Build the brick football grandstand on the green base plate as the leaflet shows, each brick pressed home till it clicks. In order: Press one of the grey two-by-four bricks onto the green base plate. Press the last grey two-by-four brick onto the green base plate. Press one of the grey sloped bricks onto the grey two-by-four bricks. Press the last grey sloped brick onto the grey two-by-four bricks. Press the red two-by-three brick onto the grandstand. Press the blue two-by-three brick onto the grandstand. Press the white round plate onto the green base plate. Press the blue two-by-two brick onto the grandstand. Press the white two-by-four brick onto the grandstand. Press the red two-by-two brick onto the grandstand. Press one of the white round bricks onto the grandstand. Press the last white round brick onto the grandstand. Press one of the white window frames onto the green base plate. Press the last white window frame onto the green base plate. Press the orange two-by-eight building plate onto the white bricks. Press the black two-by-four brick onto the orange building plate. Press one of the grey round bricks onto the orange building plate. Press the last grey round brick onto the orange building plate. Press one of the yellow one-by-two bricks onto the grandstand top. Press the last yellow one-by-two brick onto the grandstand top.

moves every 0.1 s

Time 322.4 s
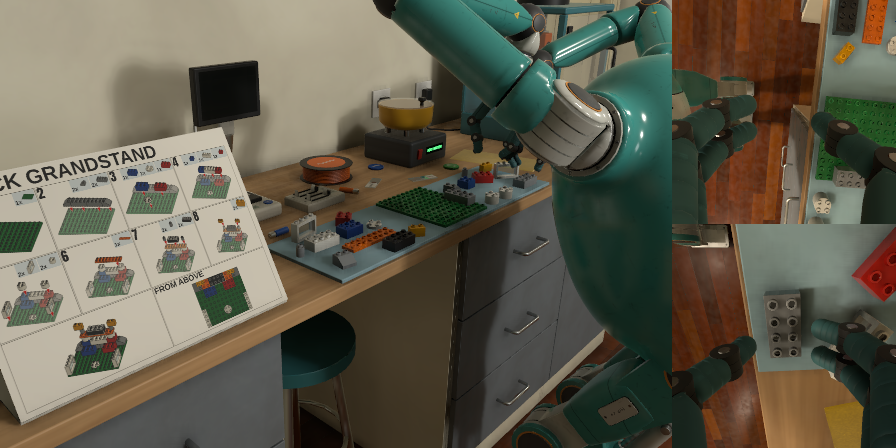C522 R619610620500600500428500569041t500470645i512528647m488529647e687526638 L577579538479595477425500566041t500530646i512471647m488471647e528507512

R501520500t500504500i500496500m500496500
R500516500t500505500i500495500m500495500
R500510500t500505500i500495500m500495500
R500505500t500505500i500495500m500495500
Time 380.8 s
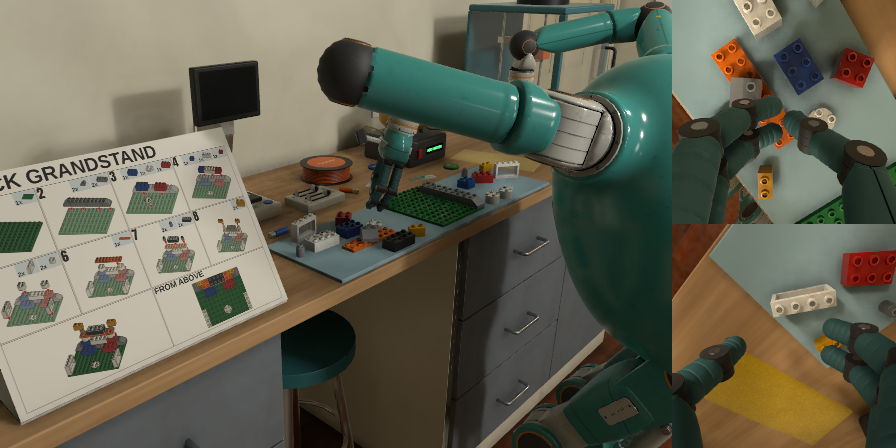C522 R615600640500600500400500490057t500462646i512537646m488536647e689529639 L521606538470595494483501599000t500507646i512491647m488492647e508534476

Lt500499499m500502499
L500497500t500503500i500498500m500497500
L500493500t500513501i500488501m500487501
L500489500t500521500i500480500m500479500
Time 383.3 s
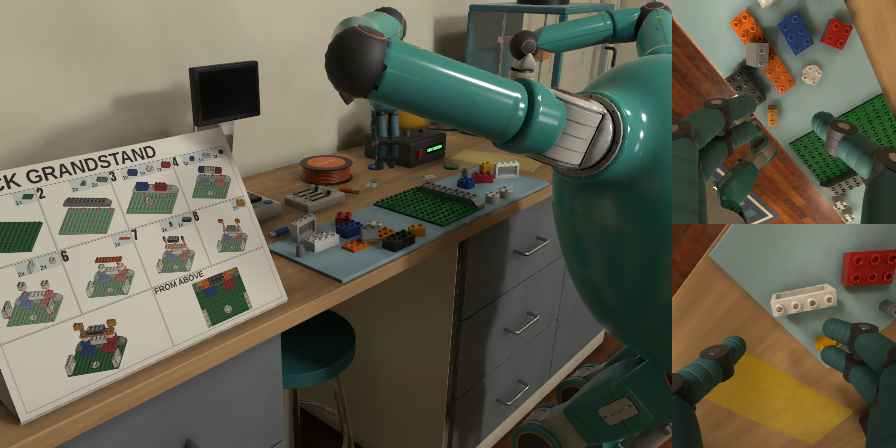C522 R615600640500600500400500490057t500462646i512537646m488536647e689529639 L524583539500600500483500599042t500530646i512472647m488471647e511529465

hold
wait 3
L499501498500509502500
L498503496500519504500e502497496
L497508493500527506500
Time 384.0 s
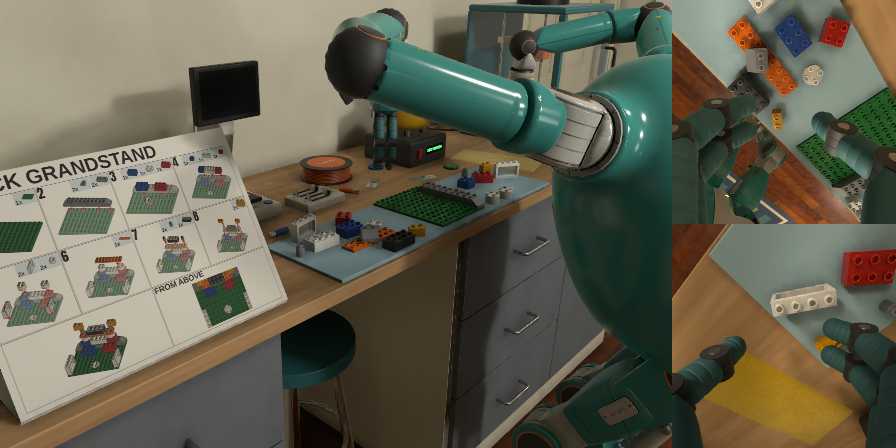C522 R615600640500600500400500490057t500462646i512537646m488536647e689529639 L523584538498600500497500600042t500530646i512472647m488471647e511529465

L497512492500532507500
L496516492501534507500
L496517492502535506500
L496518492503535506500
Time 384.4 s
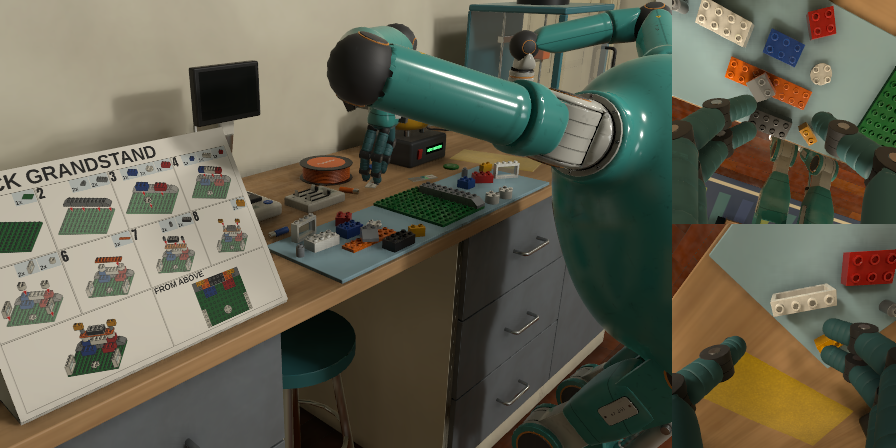C522 R615600640500600500400500490057t500462646i512537646m488536647e689529639 L522590534489599505545500589042t500530646i512472647m488471647e512531459

L496519491504535506500
L496519491505535505500
L495519491505535504500
L495520491506535503500
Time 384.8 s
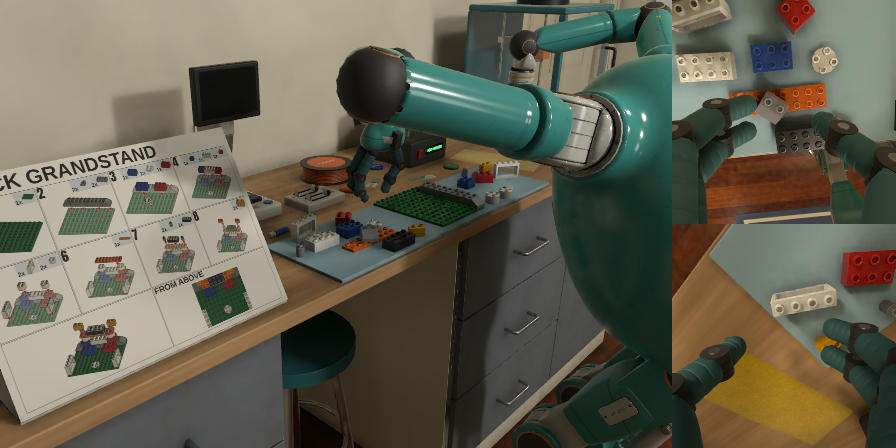C522 R615600640500600500400499490057t500462646i512537646m488536647e689529639 L520599531488598518584500555042t500530646i512471647m488471647e515535447

L495520492506533503500
L496516493505528502500
L497511495504521501500
L498506497502511501500
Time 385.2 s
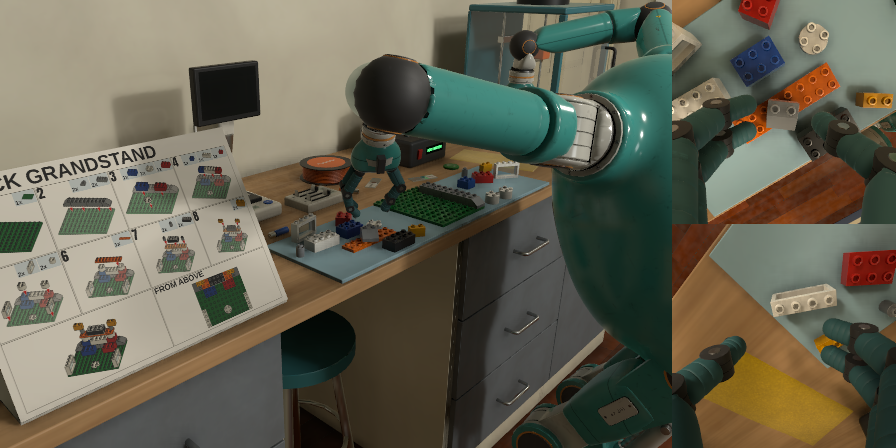C522 R615600640500600500400499490057t500462646i512537646m488536647e689529639 L518606528495595530599500517042t500530646i512471647m488471647e521536438

hold
hold
L500500500500500500500
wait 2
L501506500500501499500
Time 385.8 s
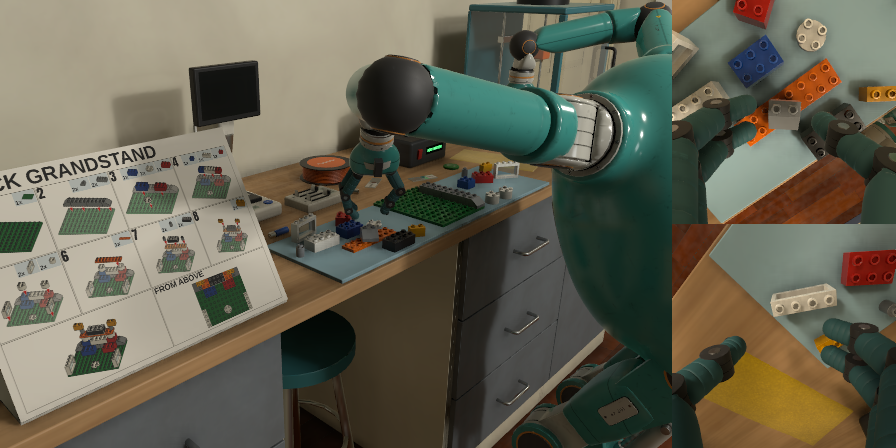C522 R615600640500600500400500490057t500462646i512537646m488536647e689529639 L518606528496595530599500513042t500530646i512471647m488471647e521536437

L502513500
L501519500
L501520500t500495500i500505500m500505500
L501516500i500506500m500506500
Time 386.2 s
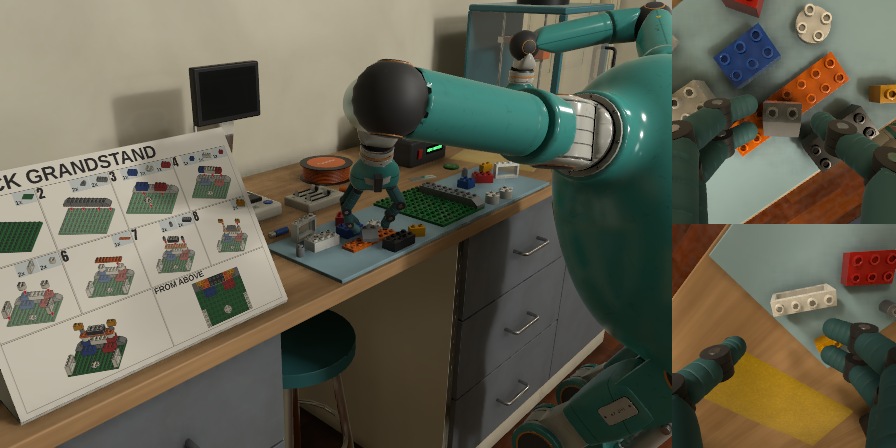C522 R615600640500600500400500490057t500462646i512537646m488536647e689529639 L519614528497595530599500513038t500528646i512473647m488473647e520537438

L500510500t500494500m500506500
L500505500t500494500i500506500m500506500
Lt500494500i500506500m500506500
Lt500499499i500501499m500502499
Lt500491497i500507498m500507498
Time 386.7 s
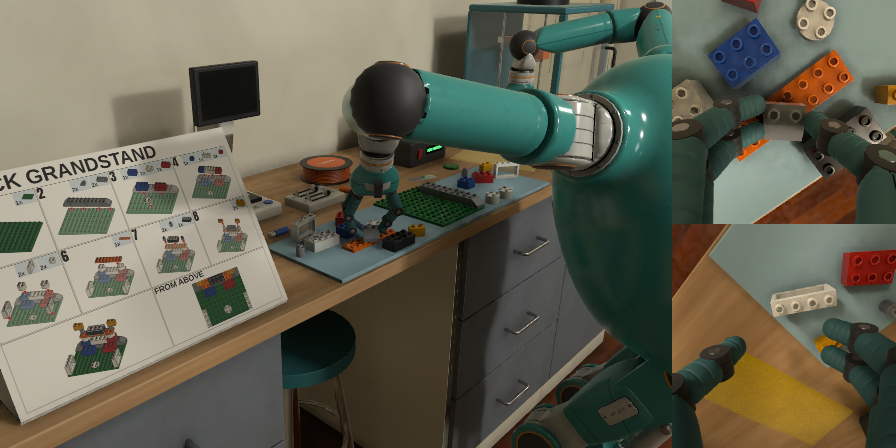C522 R615600640500600500400500490057t500462646i512537646m488536647e689529639 L519616528496595530599500513029t500524646i512478647m488478647e519538439

Lt500483493i500513495m500513495
Lt500477491i500517494m500517494
Lt500479491
Li500517494m500517494
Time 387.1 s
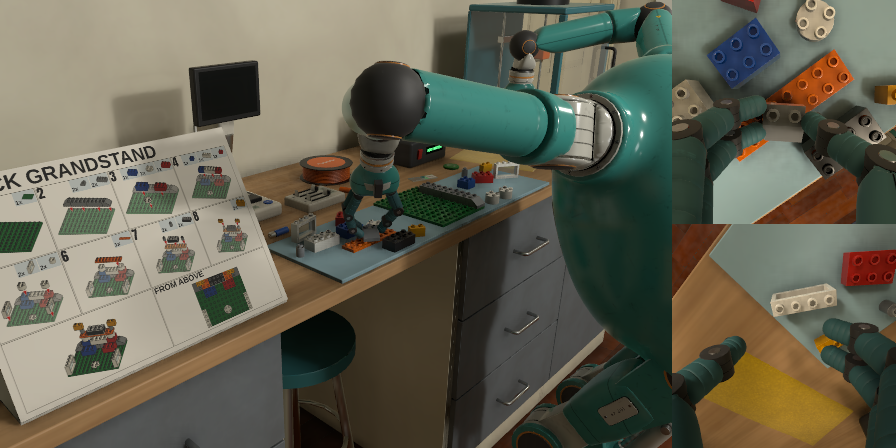C522 R615600640500600500400500490057t500462646i512537646m488536647e689529639 L519616528496595530599500513026t500521645i512479646m488479647e519538439

Lt500484494i500513496m500513496
Lt500495499i500505499m500505499
Lt500501500i500499500m500499500
Lt500502500i500498500m500498500
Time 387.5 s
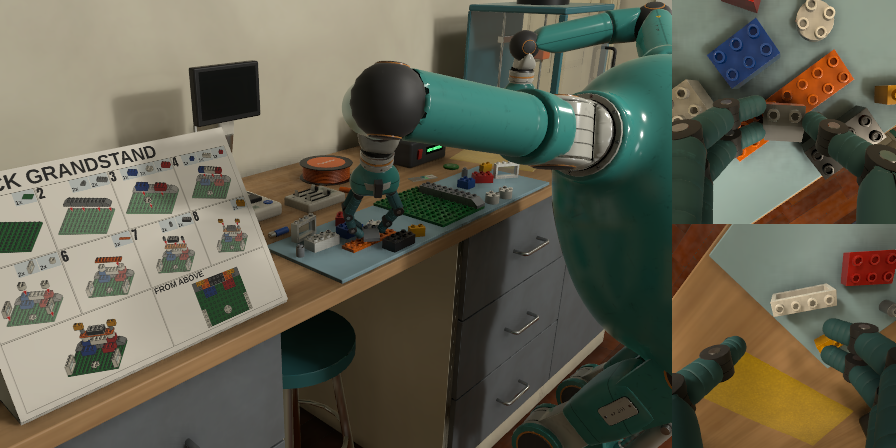C522 R615600640500600500400500490057t500462646i512537646m488536647e689529639 L519616528496595530599500513028t500523645i512478647m488478647e519538439

Lt500503500i500497500m500497500
Li500497500m500497500
hold
hold
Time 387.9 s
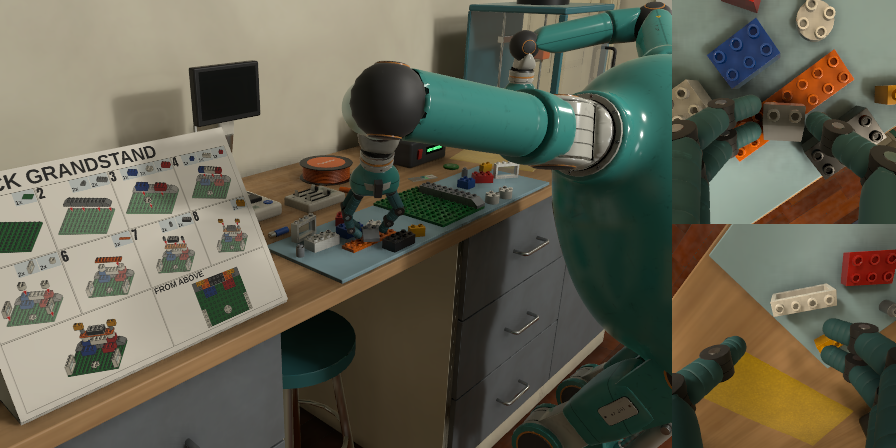C522 R615600640500600500400500490057t500462646i512537646m488536647e689529639 L519616528496595530599500513035t500526645i512474647m488474647e519538439

Lt500501500
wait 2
L500501499
L500502499t500496500i500505500m500505500
L500501499t500495500m500506500
Lt500495500i500506500m500506500
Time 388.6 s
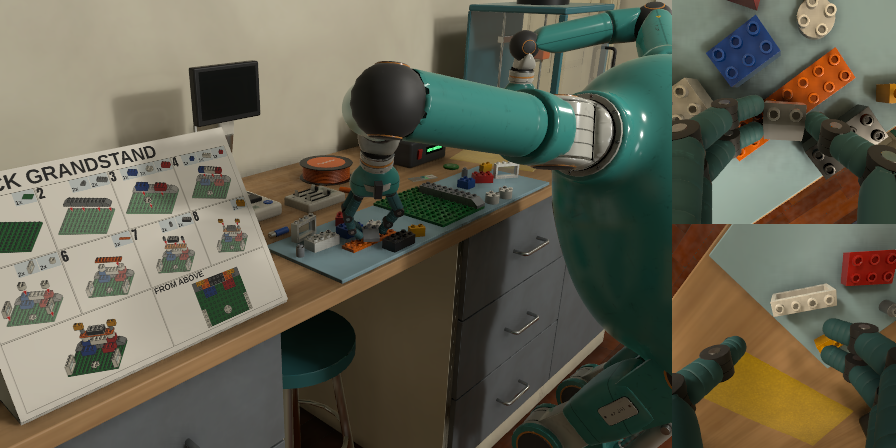C522 R615600640500600500400500490057t500462646i512537646m488536647e689529639 L519616527497595530599500513029t500524646i512477647m488477647e519538439

Lt500499500i500501500m500502500
Lt500492498i500506498m500507498
Lt500484494i500512496m500513496
Lt500478491i500517494m500517494
Lm500517494
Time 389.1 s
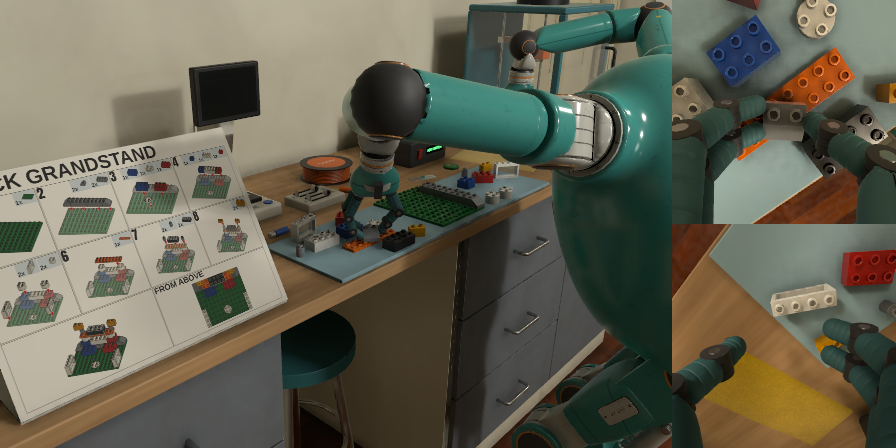C522 R615600640500600500400500490057t500462646i512537646m488536647e689529639 L519616527497595530599500513026t500522645i512479647m488479647e519538439

Lt500479491i500518494m500518493
hold
hold
hold
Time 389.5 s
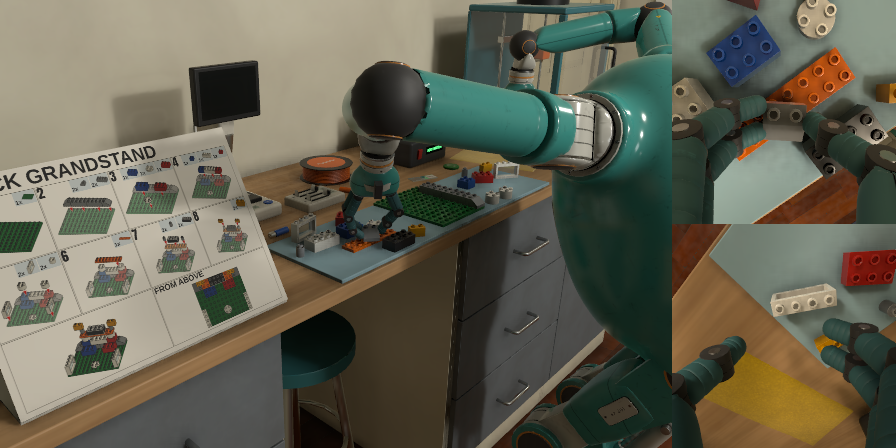C522 R615600640500600500400500490057t500462646i512537646m488536647e689529639 L519616527496595530599500513026t500522645i512479647m488479647e519538439

L502497505500493500500t500475489i500520492m500521492
L505493511500485500500t500474489i500521492
L509492517500476500500e488499523
L510492522500469500500t500474488e483500533
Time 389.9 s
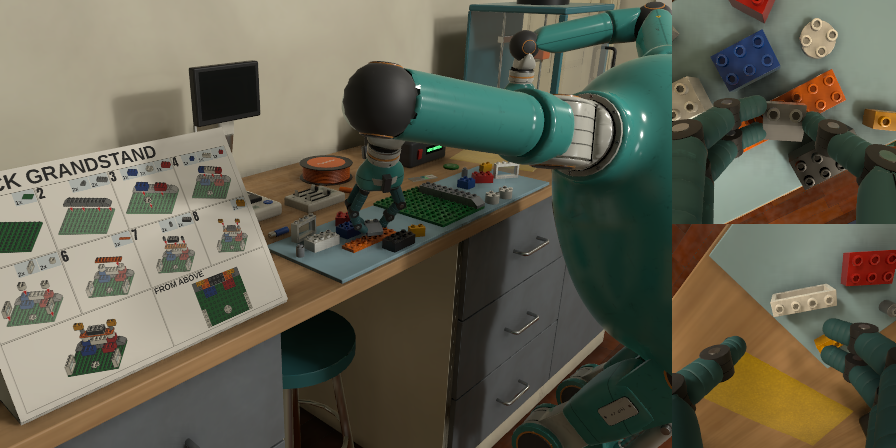C522 R615600640500600500400500490057t500462646i512537646m488536647e689529639 L521614532491595529594499533025t500522645i512479647m488479647e516538444

L511492524500466500500e481502542
L511494525501465500500e482503549
L511495525501465500500
L511496525500465499500
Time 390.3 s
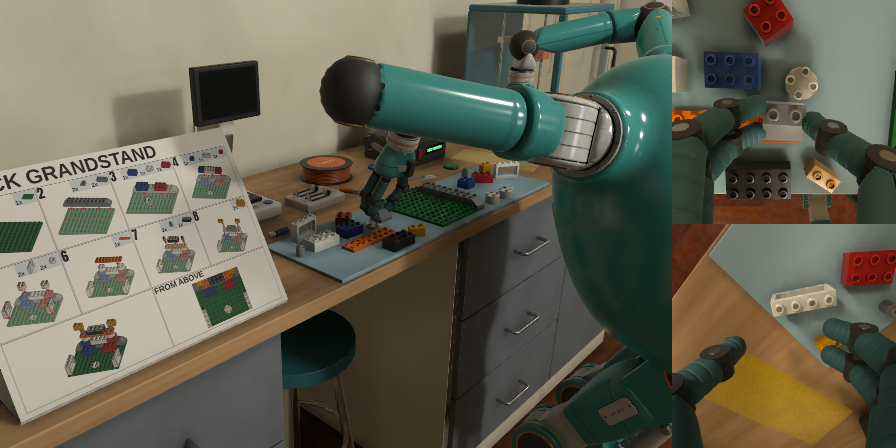C522 R615600640500600500400500490057t500462646i512537646m488536647e689529639 L525611542477595521567500575025t500521645i512479647m488479647e508539464

L511496525500465499500
L511496525500466500500
L511496525500466500500e501499553
L511496525501465500500e505498550
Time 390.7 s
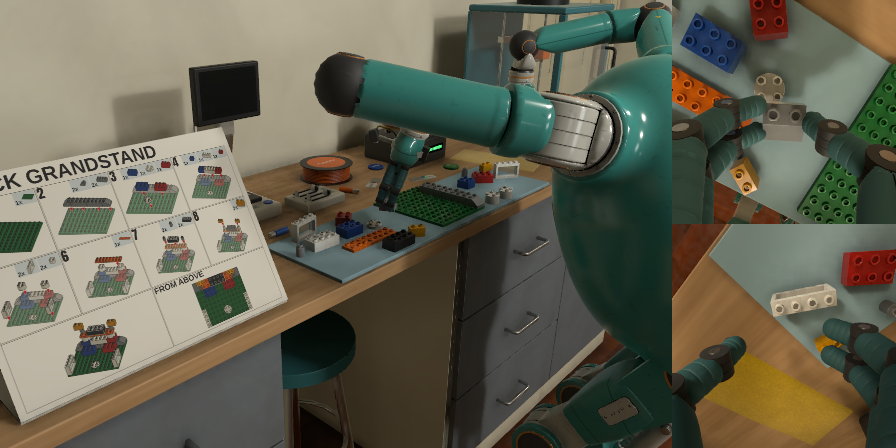C522 R615600640500600500400500490057t500462646i512537646m488536647e689529639 L529610553471595506522500598025t500521645i512479647m488479647e506540488

L511496525501465500500e508499547
L510497524500466500500e510501544
L510496525500466500500
L510498525500466500500
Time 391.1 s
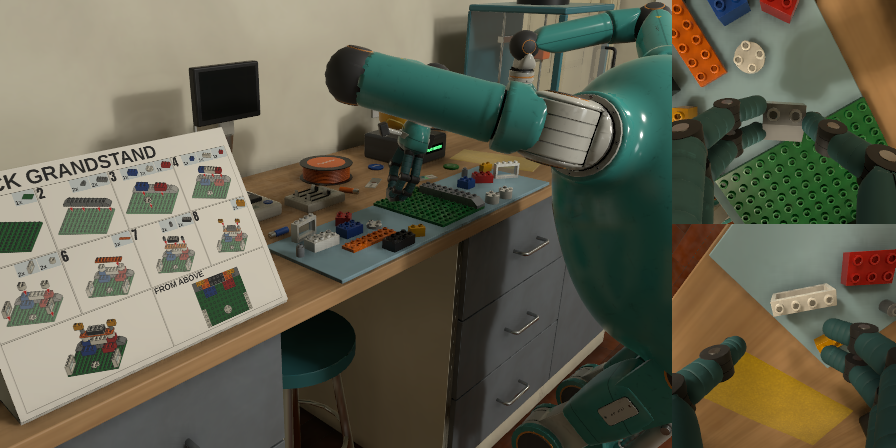C522 R615600640500600500400500490057t500462646i512537646m488536647e689529639 L534608563471595491470500595025t500521645i512479647m488479647e510540507

L510498525501466500500
L510497525501466499500
L510497524501466499500
L510498524500466500500
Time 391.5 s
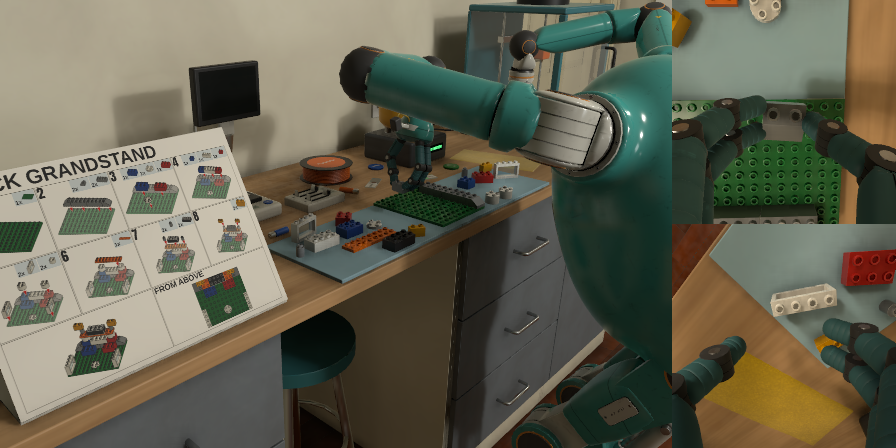C522 R615600640500600500400500490057t500462646i512537646m488536647e689529639 L538607574480595478427500569025t500521645i512479647m488479647e516542521

L510499525500466500500
L509499525501466500500
L509499524501466500500
L509499524500466499500e515503519
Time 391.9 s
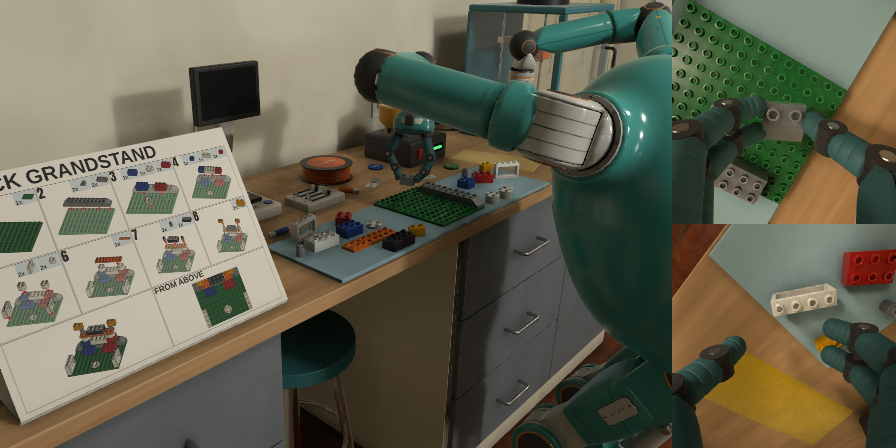C522 R615600640500600500400500490057t500462646i512537646m488536647e689529639 L542607584493595471403500524025t500521645i512479647m488479647e523544531

L509500524500466499500e515503518
L509500524501466500500e514502516
L510501523501466500500
L510502523500466500500
